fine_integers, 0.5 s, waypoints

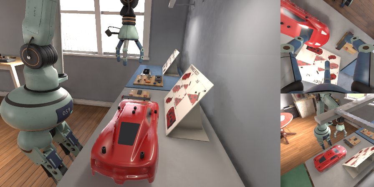R 423 7 315, 0 -3 -100, 0 100 -3, 107, tips 0 -65 147, 52 30 147, -52 30 147. Base. Camera 559 -661 432, -10 92 -38, 99 13 4
42283,709,31467,-32,-31407,505,10725,0,-6462,14683,5199,3022,14689,-5199,3019,14689,0,0,0

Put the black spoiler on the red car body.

43148,9857,21522,-123,-31488,876,8096,0,-5023,14677,3242,1891,14482,-3245,1887,14482,0,4,0
